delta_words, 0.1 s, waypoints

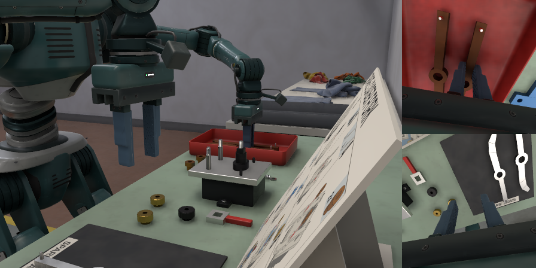R -87 142 481, -1 100 0, -54 0 -84, 41. L 127 274 968, 0 100 0, -41 0 -91, 13. Base. Camera 294, 0 24 97, 100 2 0

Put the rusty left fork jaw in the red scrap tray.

R away 1 tipaway 0 L down 6 away 1 tipaway 0 close 13 B499499500
